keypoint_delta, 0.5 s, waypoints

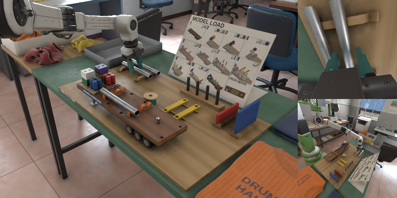R -72 564 1235, 13 99 11, -75 17 -64, 40. Base. Camera 606, -1 51 86, 100 2 0

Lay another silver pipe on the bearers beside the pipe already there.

R501499501469509473528494523 B500500500
